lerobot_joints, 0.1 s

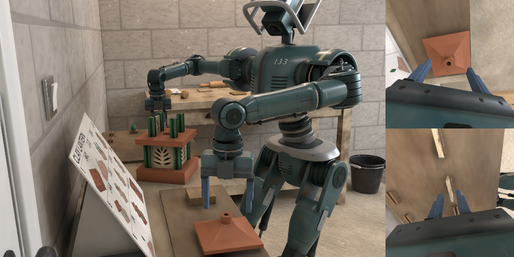R joints 94 94 -98 119 87 -86 -40, 330 -430 97, 1 0 -100, -91 42 -1, 30. L joints 94 41 -101 59 -83 83 -120, 589 351 104, 1 0 -100, -68 73 -1, 84. Torso joints 394. Base. Camera 1089 965 479, -54 -81 -24, -83 56 -3
{"right_j1.pos": 93.5, "right_j2.pos": 93.9, "right_j3.pos": -98.2, "right_j4.pos": 119.2, "right_j5.pos": 87.1, "right_j6.pos": -85.7, "right_j7.pos": -40.0, "right_grip.pos": 28, "left_j1.pos": 93.5, "left_j2.pos": 41.2, "left_j3.pos": -101.0, "left_j4.pos": 58.5, "left_j5.pos": -83.1, "left_j6.pos": 83.4, "left_j7.pos": -120.1, "left_grip.pos": 77, "t1.pos": 394.4, "forward.pos": 0.0, "left.pos": 0.0, "turn_left.pos": 0.0}

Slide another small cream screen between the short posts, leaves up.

{"right_j1.pos": 92.2, "right_j2.pos": 93.7, "right_j3.pos": -99.2, "right_j4.pos": 119.0, "right_j5.pos": 86.0, "right_j6.pos": -83.6, "right_j7.pos": -39.9, "right_grip.pos": 28, "left_j1.pos": 93.5, "left_j2.pos": 41.2, "left_j3.pos": -101.0, "left_j4.pos": 58.5, "left_j5.pos": -83.1, "left_j6.pos": 83.4, "left_j7.pos": -120.1, "left_grip.pos": 77, "t1.pos": 394.3, "forward.pos": 0.0, "left.pos": 0.0, "turn_left.pos": 0.0}
